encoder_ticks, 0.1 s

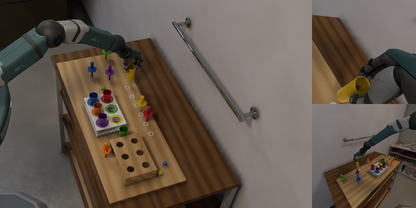R joints -38 63 64 15 0, 632 469 932, 0 0 -100, 79 62 0, 31, tips 15 22 124, 24 68 126, 6 68 125. Torso joints 724. Base. Camera 488 -1052 2302, 13 68 -72, 99 -7 10
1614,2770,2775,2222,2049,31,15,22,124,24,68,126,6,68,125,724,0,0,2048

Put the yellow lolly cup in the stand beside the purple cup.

1643,2673,2940,2157,2048,16,16,31,123,23,61,125,6,65,124,724,0,0,2048
